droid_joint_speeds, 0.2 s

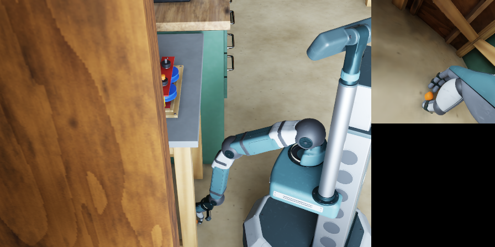R joints -3 114 59 -30 0, 549 40 15, 0 0 -100, 100 5 0, 32, tips 15 24 124, 24 70 126, 6 71 125. Torso joints 257. Base. Camera -207 1300 1847, 40 -66 -63, -87 -48 -6

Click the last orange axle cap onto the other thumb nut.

[0.00, 0.00, 0.00, 0.00, 0.00, 0.78, -0.001, 0.025, 0.000, 0.000, -0.032, 0.000, 0.003, -0.028, 0.002, 0.000, 0.000, 0.000, 0.00]
